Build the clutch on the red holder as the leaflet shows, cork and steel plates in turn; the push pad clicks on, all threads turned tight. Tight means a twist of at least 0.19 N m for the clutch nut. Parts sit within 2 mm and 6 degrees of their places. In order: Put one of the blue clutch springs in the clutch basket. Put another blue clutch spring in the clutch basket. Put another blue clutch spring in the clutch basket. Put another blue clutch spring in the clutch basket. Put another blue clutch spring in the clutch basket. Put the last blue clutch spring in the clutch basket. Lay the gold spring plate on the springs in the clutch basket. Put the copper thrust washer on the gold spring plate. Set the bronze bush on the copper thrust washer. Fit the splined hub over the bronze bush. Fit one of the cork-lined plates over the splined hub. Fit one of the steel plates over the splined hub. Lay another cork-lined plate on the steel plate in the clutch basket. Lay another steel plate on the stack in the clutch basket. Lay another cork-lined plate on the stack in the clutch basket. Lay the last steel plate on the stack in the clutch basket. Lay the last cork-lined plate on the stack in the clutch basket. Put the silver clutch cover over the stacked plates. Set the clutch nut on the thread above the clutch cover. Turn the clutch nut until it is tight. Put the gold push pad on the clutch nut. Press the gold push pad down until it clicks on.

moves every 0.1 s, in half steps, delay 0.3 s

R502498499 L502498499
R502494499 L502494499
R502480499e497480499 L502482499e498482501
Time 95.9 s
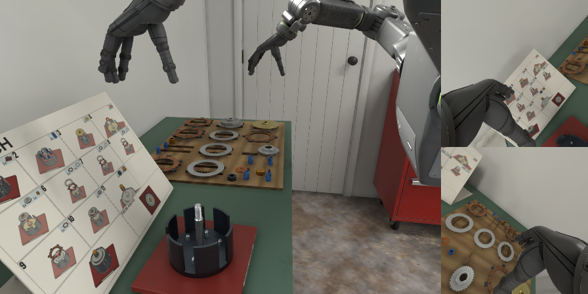C523 R532533483500600500406500535081t513490603i518589604m503590605r489590602l476588586e624501501 L468515367500600500594500465081t513510603i518411604m503410605r489410602l476412586e526480292

R502462499e498462501 L504462498e498464501
R504442498e497444499 L504442498e498446501
R504430498e497436499 L503430496e499438503
R503428496e497434499 L503428496e500436504
R501432497e497436499 L501434497e499438503
R501436497e497438499 L502436499e499440503
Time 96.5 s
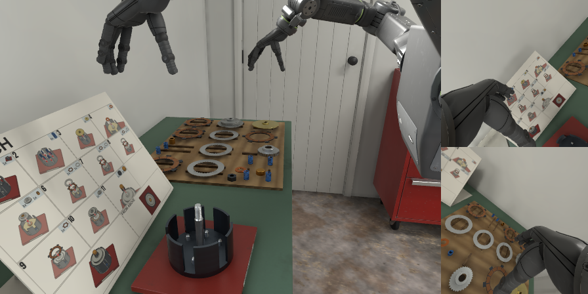C523 R532529484500600500406500535081t513490603i518589604m503590605r489590602l476588586e624497501 L468511367500600500594500465081t513510603i518411604m503410605r489410602l476412586e526475292

R502444499e498442501 L502444499e498442501
R502458499e500448500 L502456499e497448499
hold
hold
hold
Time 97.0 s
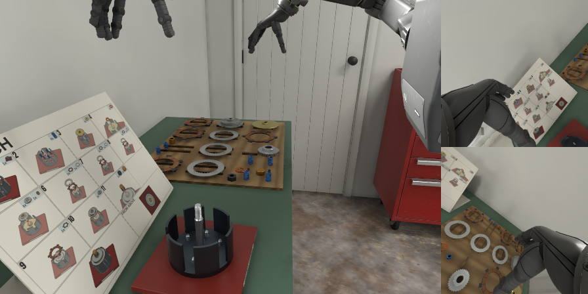C523 R532516483500600500406500535081t513490603i518589604m503590605r489590602l476588586e624485501 L468498367500600500594500465081t513510603i518411604m503410605r489410602l476412586e526463292

hold
hold
Rm500497500
Ri498500500m500480498r500487501l500496502
Ri496500500m501457483r500463494l502476506
Ri496500500m502454463r502448471l505451493
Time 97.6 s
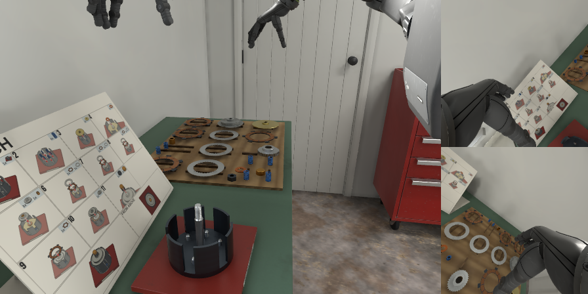C523 R531513484500600500406500535081t513490603i518589604m503590605r489590602l476588586e624481501 L468495367500600500594500465081t513510603i518411604m503410605r489410602l476412586e526459292

Ri497500500m501472464r502460456l506451469
Rm501490478r502484464l504473462
Rr501497484l501494472
Rm500499495l500501489
Rr500500496
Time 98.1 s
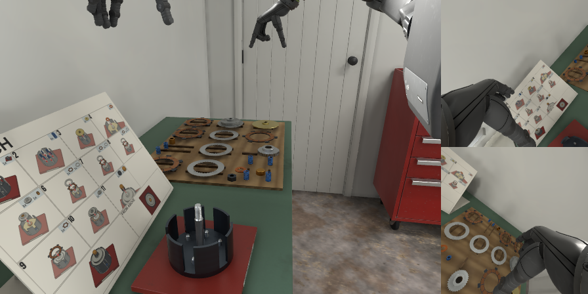C523 R532513484500600500406500535062t513490603i513589604m505539572r491536575l481538578e624481501 L468495367500600500594500465081t513510603i518411604m503410605r489410602l476412586e526459292

Rm500500498l500501499 B501498506
Rr500500498l500500499 B502495520
R502498499 B504491537
B505487552
B507484562
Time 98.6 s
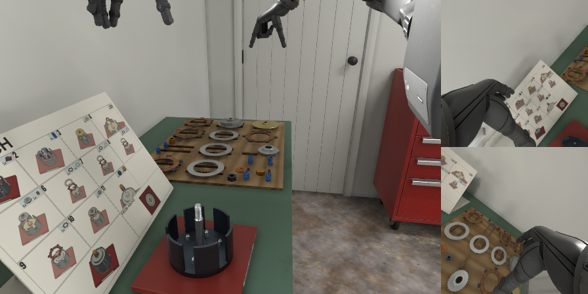C523 R531513483500600500406500535061t513489603i513589604m505537562r492534556l482533551e624481501 L468495367500600500594500465081t513510603i518411604m503410605r489410602l476412586e527459292

B508482570
B508482572
B507482570
B507484563
B506487554
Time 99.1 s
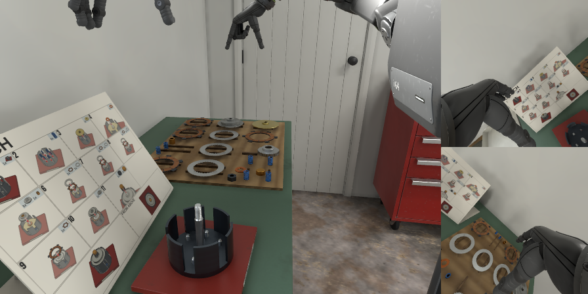C523 R511513473500600500401500517061t513489603i513589604m505537562r492533556l482533550e599481508 L471495347500600500599500483081t513510603i518411604m503410605r489410602l476412586e542459285

B504490540
B502494523
hold
hold
hold
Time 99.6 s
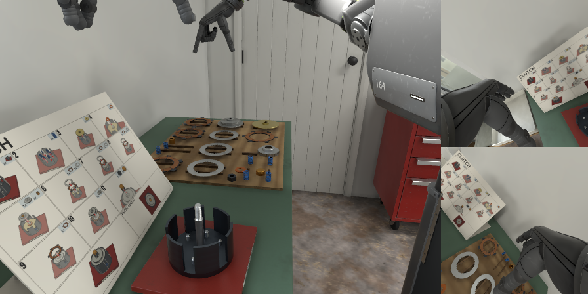C523 R491513458500600500400500495061t513489603i513589604m505537562r492533556l482533550e569481510 L478495326500600500600500505081t513510603i518411604m503410605r489410602l476412586e562459280

hold
hold
hold
hold
hold
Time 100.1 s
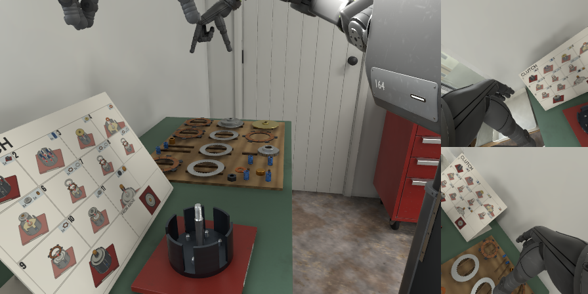C523 R490513457500600500400500494061t513489603i513589604m505537562r492533556l482533550e568481510 L479495325500600500600500506081t513510603i518411604m503410605r489410602l476412586e563459280

R492508504
R477518511502498502500e486510499
R449540523502496502500e474512494
R424558535504492504500e463520492
R405578546506490504500e453526489
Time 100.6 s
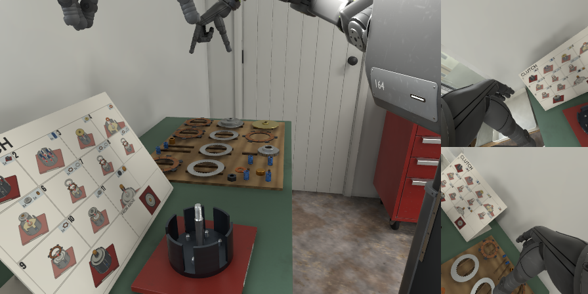C523 R490513457500600500400500494061t513489603i513589604m505537562r492533556l482533550e568481510 L479495325500600500600500506081t513510603i518411604m503410605r489410602l476412586e563459280

R393588553506490506500t500503501i500498501e445532485
R391596557506488508500t500508501i500492501e443526482
R393602559506488508500t500511501i500489501
R400606560509486509500t500512500i500488500
R406610562509486509500t500511500
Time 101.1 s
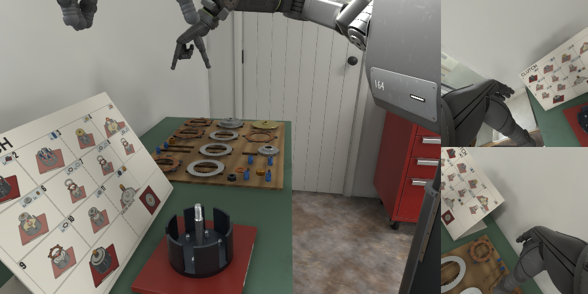C523 R475524463499600503401500489060t513490603i513588604m505537562r492533556l482533550e561485509 L479495325500600500600500506081t513510603i518411604m503410605r489410602l476412586e563459280

R414616564509484509500t500512500i500492499
R424622565509484509500t500514500i500488500
R438628566509484511500t500512500i500487500
R452634567509484511500t500506500i500492500
R470634564509486511500t500505499i500493499m500500499r500501499l500500499
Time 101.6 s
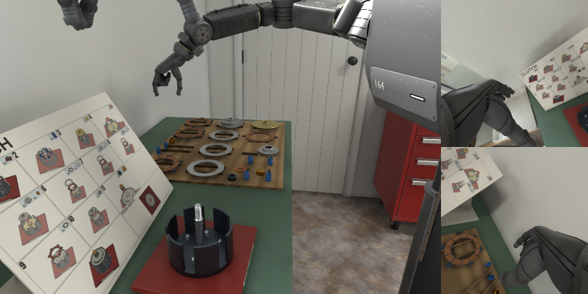C523 R454547476495600507402496479031t513510605i513570605m505537562r492533556l482533550e550490504 L479495325500600500600500506081t513510603i518411604m503410605r489410602l476412586e563459280

R484630559509490509500t500499500i500499500m501500500l500501500
R495606546t500500499i500499500m500500501
R500580534504496504500t500511498i501489498m500500499r500500499l500500499
R501546518t500501500i500499500m499500500r500500501l500499500
R502522508t500505499i500495499r499500500
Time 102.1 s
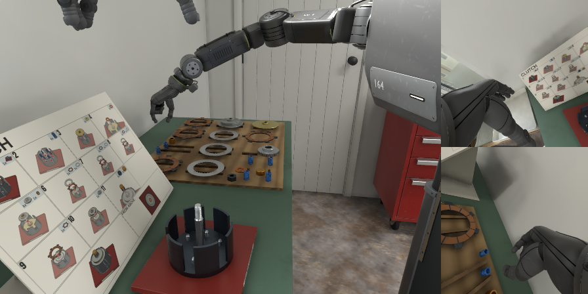C523 R445573488488599511405492469016t513519604i513559605m506536562r492534555l482533550e542502500 L479495325500600500600500506081t513510603i518411604m503410605r489410602l476412586e563459280

R502506502500500502500t500497501i499504501m500500501r500500501
Rt500498501i499503501
hold
hold
hold
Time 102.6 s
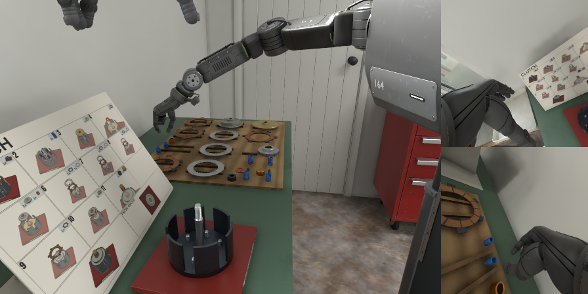C523 R445581492487598512406491468010t513523604i513555605m505536562r492534555l482532550e540508498 L479495325500600500600500506081t513510603i518411604m503410605r489410602l476412586e563459280

hold
R504496498
R506496496
hold
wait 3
R504504496500498500500
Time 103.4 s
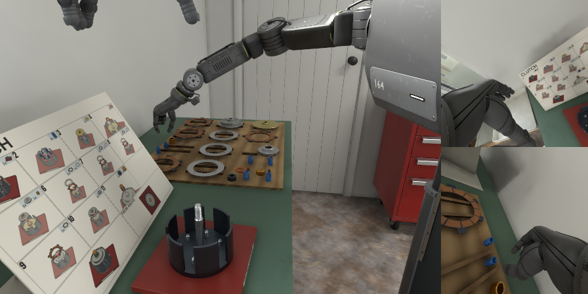C523 R445581491487598512406491468013t513521604i513557605m505536563r492534556l482532550e541508498 L479495325500600500600500506081t513510603i518411604m503410605r489410602l476412586e563459280

R505514492
R507528488500494500500
R507540486500494500500
R507546488500494500500
R505542490
R506532494
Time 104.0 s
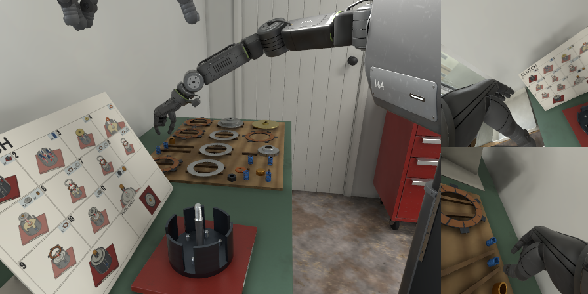C523 R446582491487598512406491467013t513521604i513557605m505536563r492534556l482532550e540509498 L479495325500600500600500506081t513510603i518411604m503410605r489410602l476412586e563459280

R504520496
R504510498
R502504498
hold
Rt500503500i500497500
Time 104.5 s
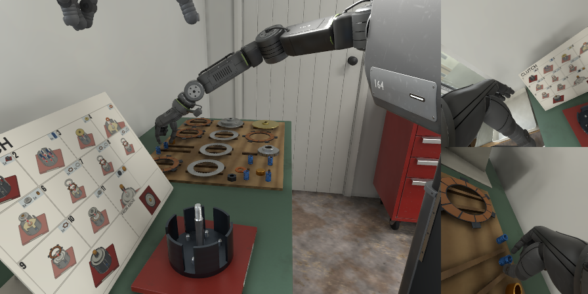C523 R446590489487598511407491464013t513521604i513557605m505536563r492534556l482532550e539514497 L479495325500600500600500506081t513510603i518411604m503410605r489410602l476412586e563459280

Rt500506500i500495500
Ri500494500
Rt500502499i500497499
Rt500506498i501493498m500500498r500500498l501501499
Rt500508498i501492498m500500497l501500498
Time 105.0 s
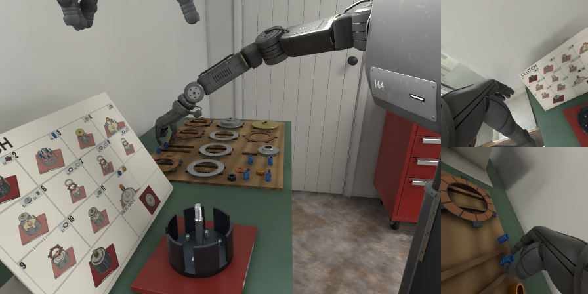C523 R446591489486598511407491464009t513524605i513555606m505536563r492534556l482532550e539515496 L479495325500600500600500506081t513510603i518411604m503410605r489410602l476412586e563459280

Rr500500497l501500498
Rm500500497l500500498
Rt501507498r500500498l500500498
Rm500500497r500500498l500500498
Rr500500498
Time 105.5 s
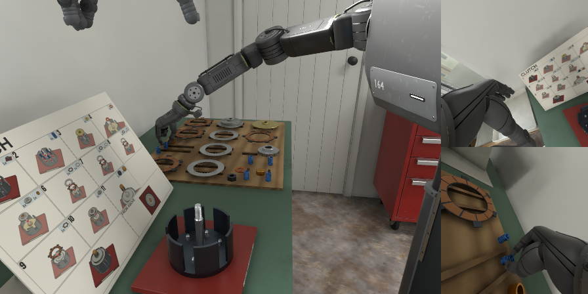C523 R446591489486598511407491464004t512527604i513551605m505536560r492534553l483533548e539515496 L479495325500600500600500506081t513510603i518411604m503410605r489410602l476412586e563459280

hold
Rm500500498r500500498l500501499
R504496498
R504490498
R504480498
R504460494m500501499r499501499l500501499
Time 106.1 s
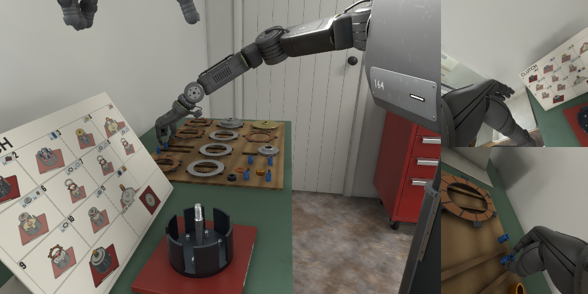C523 R446591489486598511407491464004t513528604i513551605m505537556r492534550l482533545e539515496 L479495325500600500600500506081t513510603i518411604m503410605r489410602l476412586e563459280

R507440484500498500500e505456512
R515432455500494500500
R525432422500490500500
R533442388500486500500
R540450365500484500500
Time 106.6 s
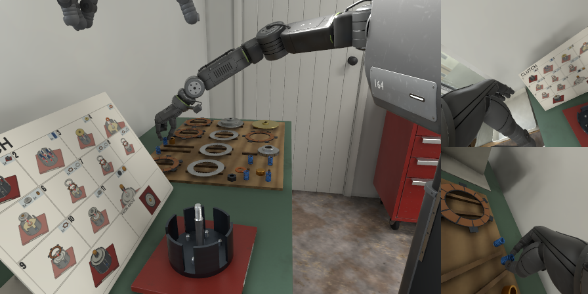C523 R446587488486598511407491464004t513528604i513551605m505538554r491535549l482534544e540511498 L479495325500600500600500506081t513510603i518411604m503410605r489410602l476412586e563459280

R545458349500482500500
R546460343500480500500
R546464341498480498500e481484483
R546462341498480500500e470484474
R546466343498480500500
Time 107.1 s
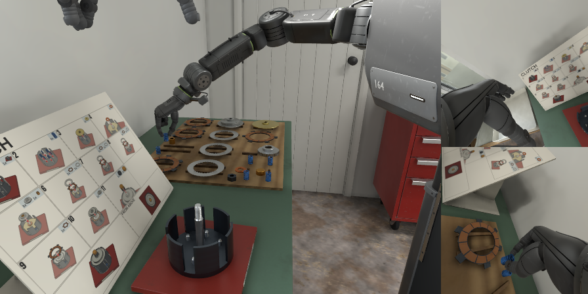C523 R452576469485598511411491456004t513528604i513551605m505538554r491535548l482535544e541501499 L479495325500600500600500506081t513510603i518411604m503410605r489410602l476412586e563459280

R546468343500480500500
R546470343500480500500
R544472343500482500500e446490441
R544474343498482500500
R546476343498480500500
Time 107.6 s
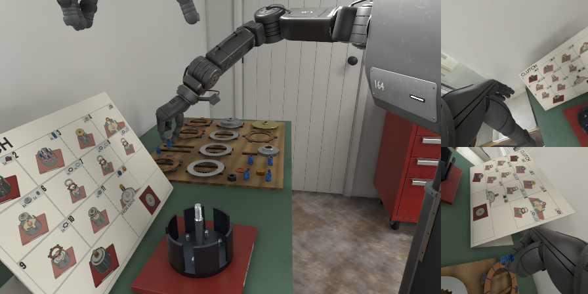C523 R461568435484598509418491444004t513528604i513551605m505538554r491535548l482535544e537499495 L479495325500600500600500506081t513510603i518411604m503410605r489410602l476412586e563459280

R546478343498480498500
R548482341500480498500
R546484341500480500500e444498399
R546488343500480500500e447498391
R545490347498480500500e455498391
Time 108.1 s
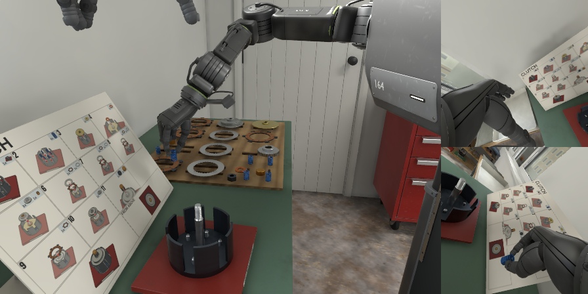C523 R469564404483598506426491434004t513528604i513551605m505538554r491535548l482535544e526498483 L479495325500600500600500506081t513510603i518411604m503410605r489410602l476412586e563459280

R543492355498482500500e461504388
R535494382498486500500e472504408
R527496414500490500500
R517498453
R511498477
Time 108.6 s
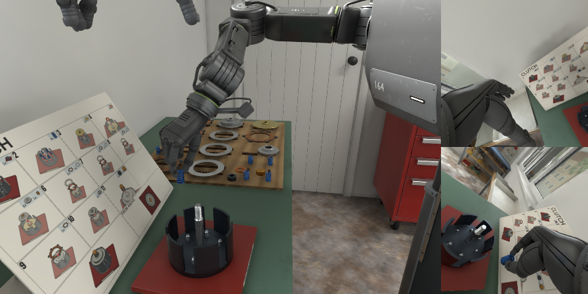C523 R477562374483598504435492425004t513528604i513551605m505538554r491535548l482535544e516497463 L479495324500600500600500506081t513510603i518411604m503410605r489410602l476412586e563459280

R506498494498498502500
hold
R502498502
Rt502506499r500501500
hold
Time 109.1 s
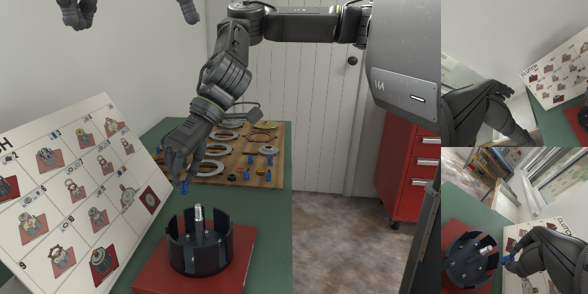C523 R480562365483598504437492423004t513528604i513551605m505538554r491535548l482535544e514498454 L479495324500600500600500506081t513510603i518411604m503410605r489410602l476412586e563459280

hold
R500498504
R500500506
hold
hold
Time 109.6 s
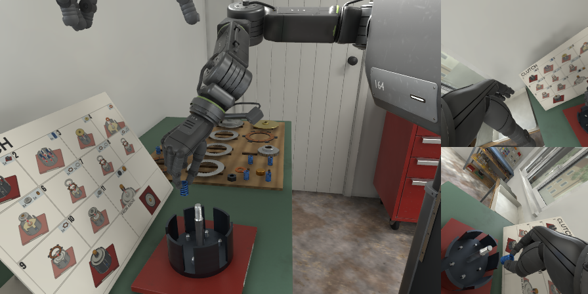C523 R480562365482598503438491422004t514527605i513551605m505538554r491535548l482535544e514498454 L479495324500600500600500506081t513510603i518411604m503410605r489410602l476412586e563459280

Rt499506498i501494498
hold
hold
R504508502
R504520502
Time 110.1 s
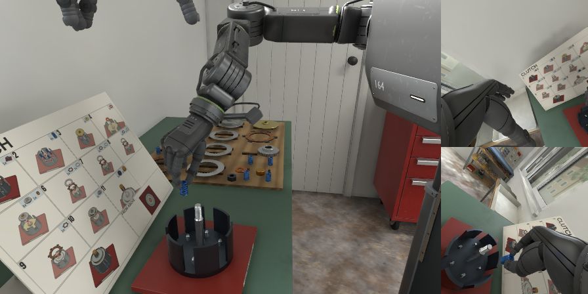C523 R480562366482598503437491422004t514527604i513551605m505538554r491535549l482535544e514498454 L479495324500600500600500506081t513510603i518411604m503410605r489410602l476412586e563459280

R504548500500500498500t501507498
R504574500
R504594500e499564486
R504600502e501566486
R504590502e503560488
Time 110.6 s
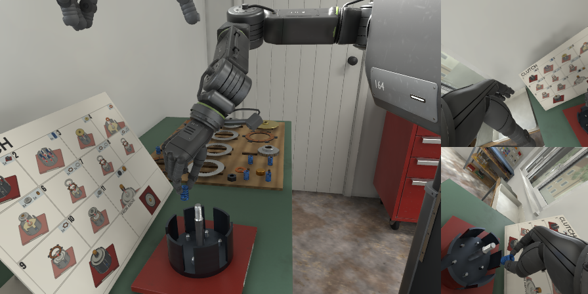C523 R480566366483598503437492422004t513527604i513551605m505538554r491535549l482535544e514500454 L479495324500600500600500506081t513510603i518411604m503410605r489410602l476412586e563459280

R504572502e503548488
R504548502
R502530502
hold
hold
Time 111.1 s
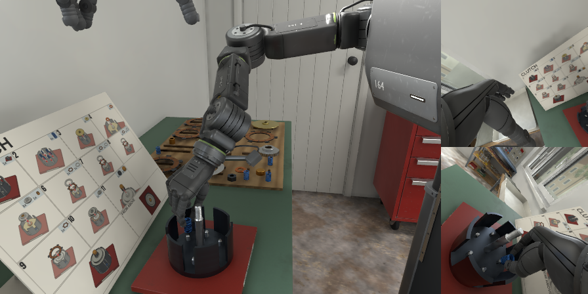C523 R480583366483599503437492422004t513527604i513551605m505538554r491535549l482535544e514511451 L479495324500600500600500506081t513510603i518411604m503410605r489410602l476412586e563459280

hold
hold
hold
Rt500503499i501497499
Rt500499500i500499500
Ri500501500
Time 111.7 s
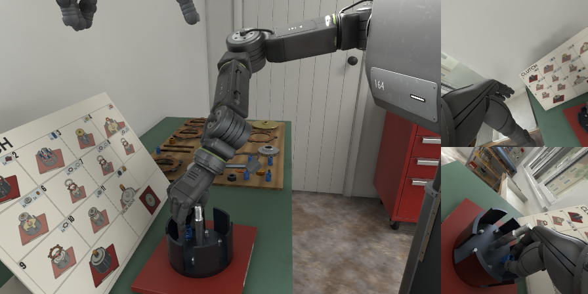C523 R480586366483598503437492422004t513528604i513551605m505538554r491535549l482535544e514514451 L479495324500600500600500506081t513510603i518411604m503410605r489410602l476412586e563459280

Rt500499500i499502500
Rt500498500i500502500
Ri500502500
Rt500498500i500502500m500500501r500500501l500500501
Rm500501503r500499503l500498502
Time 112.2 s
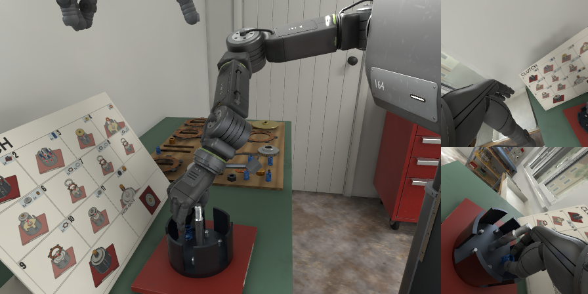C523 R480586366483598503437492422007t513526604i513553605m505538554r491535549l482535544e514514451 L479495324500600500600500506081t513510603i518411604m503410605r489410602l476412586e563459280

Rm500499505r500499504l500498503
Rm500499505r500500503l500500502
Rm500500502r500500503l501500501
Rm500500502l501500501
Rl500500501
Rm500499503r500500501l500500501
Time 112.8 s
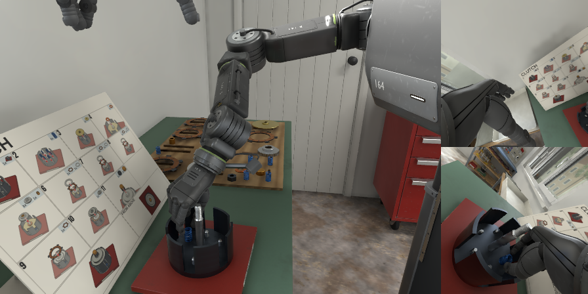C523 R480586366483598503437492422010t513524604i513555605m505537559r491535552l482533547e514514451 L479495324500600500600500506081t513510603i518411604m503410605r489410602l476412586e563459280

Rm500500502l500500501
R502490502l500500501
R502474502r500499501l500500501
R502442502
R502406502l501500501e495432510
R503384514500502500500
R502384536500506500500
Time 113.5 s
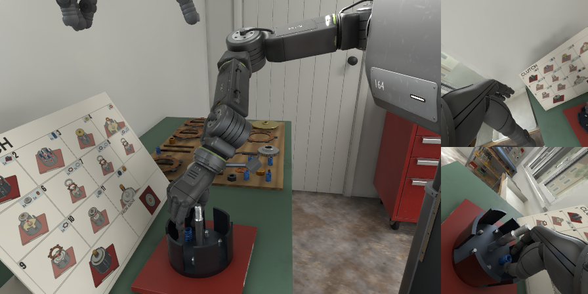C523 R480585366483599503437492422010t513524604i513555605m506537562r492534555l482533549e514513451 L479495324500600500600500506081t513510603i518411604m503410605r489410602l476412586e563459280

R498406570500512502500t500497500i500502500
R495440609498520502500
R491472641498526502500e539482614
R488494659498528502500e550494621
R484506665498530502500e558502619
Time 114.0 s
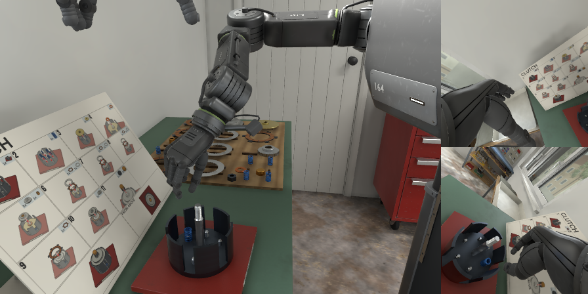C523 R480566370482598504435491424011t513523604i513556605m506537562r492534555l482533550e515501457 L479495324500600500600500506081t513510603i518411604m503410605r489410602l476412586e563460280

R478512666498532502500e563510610
R472516664500532502500e566512602
R466520662500532502500e566512588
R462522661500532504500e565512578
R456524659500532504500e562512568
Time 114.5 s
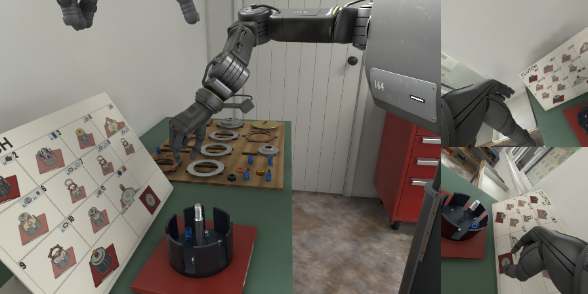C523 R477563398481598505423489437014t513521604i513557605m506537563r492534555l482533550e524499480 L479495325500600500600500506081t513510603i518411604m503410605r489410602l476412586e563459280

R452528657500532504500e554514555
R446530656500532504500e547512543
R439532652500532504500
R435534650500532504500
R431536647500532504500
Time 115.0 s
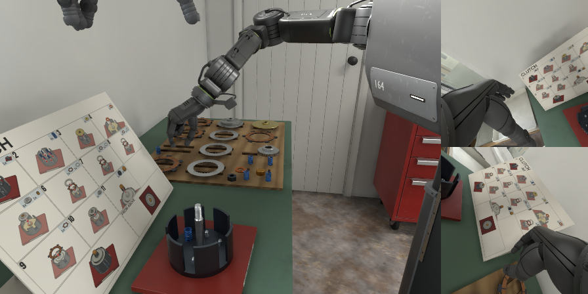C523 R468568429481598508412487455014t513521604i513557605m506537563r492534555l482533550e537501496 L479495325500600500600500506081t513510603i518411604m503410605r489410602l476412586e563459280

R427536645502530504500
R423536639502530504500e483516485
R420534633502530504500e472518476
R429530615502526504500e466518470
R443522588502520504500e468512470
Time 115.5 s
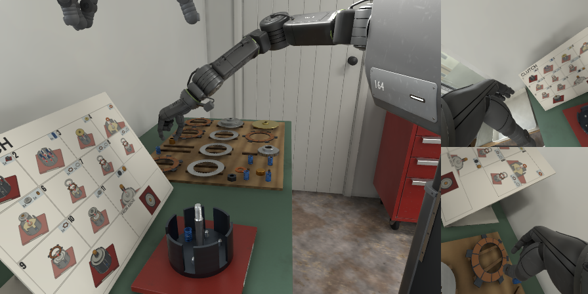C523 R457574456481598511405485473014t513521604i513557605m506537563r492534555l482533550e542505500 L479495325500600500600500506081t513510603i518411604m503410605r489410602l476412586e563459280

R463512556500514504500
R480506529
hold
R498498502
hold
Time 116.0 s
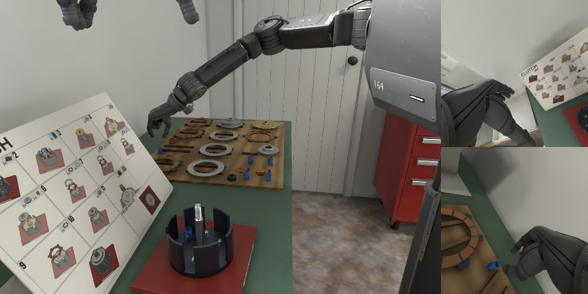C523 R442581480482597515402484490014t513521604i513557605m506537563r492534556l482533550e537507496 L479495325500600500600500506081t513510603i518411604m503410605r489410602l476412586e563459280

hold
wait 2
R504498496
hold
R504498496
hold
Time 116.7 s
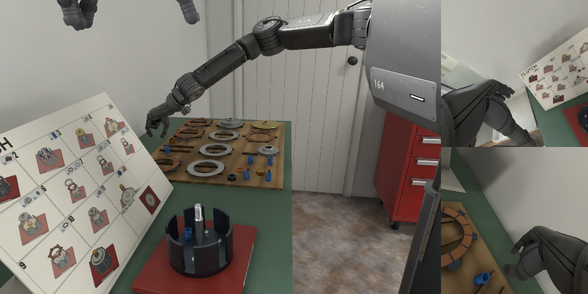C523 R441581482482597516402483492014t513521604i513557605m506537563r492534555l482533550e537507495 L479495325500600500600500506081t513510603i518411604m503410605r489410602l476412586e563459280

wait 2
R510498499500504500500
R518498501500508500500
R532500502502516500500
R542500501502522500500
R542498501502522500500
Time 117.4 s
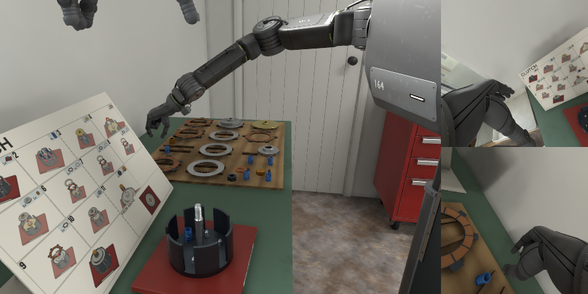C523 R442581481482597516402483492014t513521604i513557605m506537563r492534555l482533550e537508495 L479495325500600500600500506081t513510603i518411604m503410605r489410602l476412586e563459280

R536498502500520500500
R524496500
hold
hold
hold
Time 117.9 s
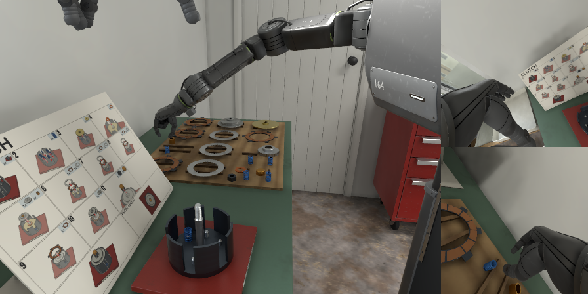C523 R448581482484597519402483505014t513521604i513557605m506537563r492534555l482533550e541508499 L479495325500600500600500506081t513510603i518411604m503410605r489410602l476412586e563459280

hold
R502506496
R501514492
R501528488500502500500
R501540486
R501544488
R501542490500502502500
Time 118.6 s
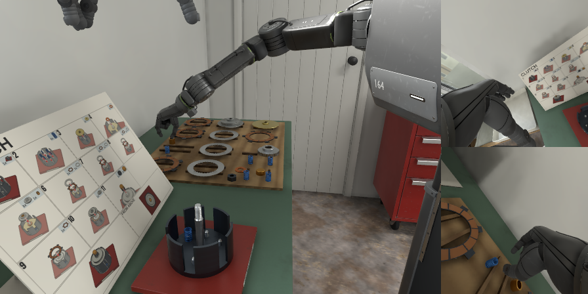C523 R449582482485597519402483507014t513521604i513557605m506537563r492534555l482533550e541509499 L479495325500600500600500506081t513510603i518411604m503410605r489410602l476412586e563459280

R502530494
R504520498
hold
hold
hold
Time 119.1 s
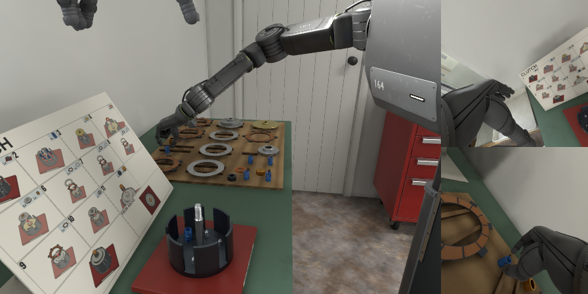C523 R449590479485597519402483508014t513521604i513557605m506537563r492534555l482533550e539513497 L479495325500600500600500506081t513510603i518411604m503410605r489410602l476412586e563459280

Rt500503500i500497500
Rt500505500i500495500
Ri500495500
Rt500504500i500496500
Rt500501499i500497499
Rt500506499i501493498m500500498r500500498l500500499
